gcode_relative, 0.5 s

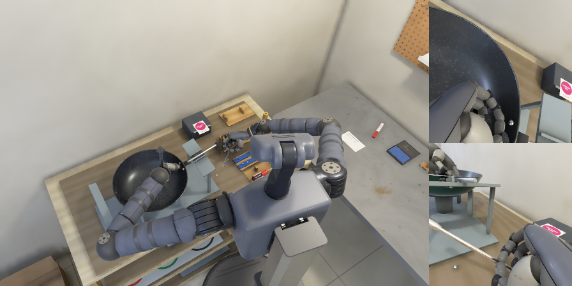R 537 -47 92, -27 52 -81, 59 75 28, 0, tips 18 40 106, 19 53 108, 7 45 63, -10 42 56, -22 41 51. L 476 222 183, 28 -79 -54, -65 -57 50, 0, tips 17 -40 105, 20 -51 107, 6 -44 68, -10 -42 60, -21 -40 55. Base. Camera -417 386 1478, 58 -22 -78, -33 -94 2

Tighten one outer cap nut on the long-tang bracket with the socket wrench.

T1 G91 G1 X21.4 Y20.1 Z-3.6 A5.0 B0.8 C-28.4 S0.0
